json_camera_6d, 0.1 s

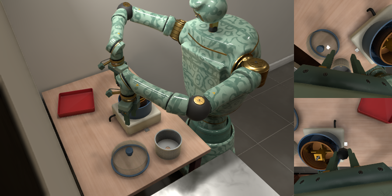R -138 -77 1255, 3 76 65, -69 -45 56, 30. L -73 90 1086, 2 76 65, 41 -60 69, 50. Base. Camera 1695, -3 -76 -65
{"right": {"position": [-0.138, -0.077, 1.255], "rotation": [-0.720, 0.467, -0.512, -0.693, -0.448, 0.565], "gripper": 0.030}, "left": {"position": [-0.073, 0.090, 1.086], "rotation": [-0.911, -0.254, 0.324, 0.411, -0.598, 0.688], "gripper": 0.050}, "base": [0.000, 0.000, 0.000]}

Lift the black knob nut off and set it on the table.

{"right": {"position": [-0.163, -0.076, 1.283], "rotation": [-0.800, 0.409, -0.438, -0.598, -0.501, 0.625], "gripper": 0.001}, "left": {"position": [-0.070, 0.054, 1.109], "rotation": [-0.834, -0.346, 0.430, 0.552, -0.551, 0.626], "gripper": 0.049}, "base": [0.000, 0.000, 0.000]}
